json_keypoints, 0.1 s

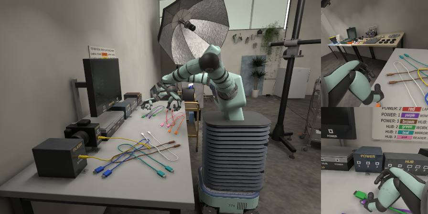R 658 73 47, 20 64 -74, 95 -30 0, 15, tips 14 20 91, 14 59 92, 5 36 63. L 438 409 144, 29 41 -87, 82 -57 0, 10, tips 14 -23 90, 15 -56 92, 5 -37 62. Base. Camera 394 1304 423, 11 -96 -27, -99 -11 -2
{"right": {"points": [634.4, -3.9, 136.4, 641.7, 77.9, 47.2, 675.2, 67.3, 47.1], "thumb": [14.3, 19.9, 90.7], "index": [14.3, 58.9, 91.9], "middle": [5.2, 36.2, 62.7]}, "left": {"points": [403.9, 359.4, 248.0, 450.5, 399.8, 144.1, 425.8, 417.2, 144.1], "thumb": [14.3, -23.5, 90.4], "index": [14.6, -55.8, 91.7], "middle": [5.3, -36.9, 62.4]}, "base": [0.0, 0.0, 0.000]}

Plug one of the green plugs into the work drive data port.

{"right": {"points": [637.8, 5.7, 125.8, 645.1, 87.4, 36.4, 678.9, 77.0, 36.6], "thumb": [13.9, 19.5, 91.5], "middle": [5.2, 36.2, 62.8]}, "left": {"points": [403.9, 359.3, 248.2, 450.6, 399.6, 144.2, 425.7, 417.1, 144.2], "thumb": [14.6, -23.0, 90.3], "index": [14.0, -55.7, 91.1], "middle": [5.3, -37.0, 61.9]}}
